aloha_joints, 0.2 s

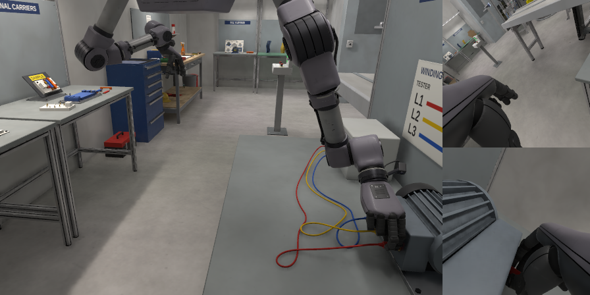R joints -47 36 67 14 -64 162, -140 -657 917, -11 -18 -98, -89 -42 18, 9, tips 15 34 124, 21 59 125, 5 59 124, -12 43 56, -28 40 51. L joints -25 28 138 13 -73 22, 347 331 1164, 0 0 -100, -100 0 0, 96, tips 15 12 123, 26 -105 124, 5 -106 125, -16 -106 122, -40 -102 103. Torso joints 740. Base. Camera -859 -627 1371, 81 47 -35, 51 -86 1
[-0.439, 0.494, 2.410, 0.233, -1.282, 0.376, 1.00, 0.015, 0.012, 0.123, 0.026, -0.105, 0.124, 0.005, -0.106, 0.125, -0.016, -0.106, 0.122, -0.040, -0.102, 0.103, -0.818, 0.621, 1.172, 0.243, -1.119, 2.827, 0.10, 0.015, 0.034, 0.124, 0.021, 0.059, 0.125, 0.005, 0.059, 0.124, -0.012, 0.043, 0.056, -0.028, 0.040, 0.051, 0.740, 0.000, 0.000, 0.000]

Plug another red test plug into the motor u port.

[-0.439, 0.494, 2.410, 0.233, -1.282, 0.377, 1.00, 0.015, 0.012, 0.123, 0.026, -0.105, 0.124, 0.005, -0.106, 0.125, -0.016, -0.106, 0.122, -0.040, -0.102, 0.103, -0.823, 0.615, 1.175, 0.233, -1.115, 2.834, 0.00, 0.022, 0.070, 0.107, 0.020, 0.038, 0.115, 0.005, 0.042, 0.114, -0.012, 0.043, 0.056, -0.028, 0.040, 0.051, 0.740, 0.000, 0.000, 0.000]
